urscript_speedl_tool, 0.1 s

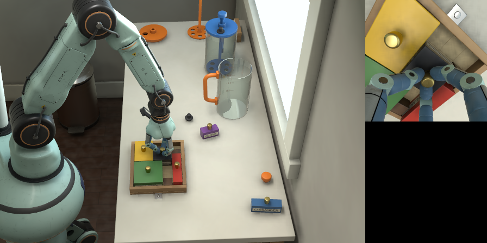R -75 1290 1214, 0 100 0, 98 0 21, 10, tips 0 -11 146, 13 8 146, -12 7 146. Base. Camera 1350, 0 69 72, 100 0 0

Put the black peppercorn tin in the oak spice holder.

speedl(in_tool([0.000, 0.001, 0.009, 0.00, 0.00, 0.00]), a=5)
rq_move(208)
set_thumb([0.000, 0.000, 0.000])
set_index([0.000, 0.000, 0.000])
set_middle([0.000, 0.000, 0.000])
set_base([0.000, 0.000, 0.00])
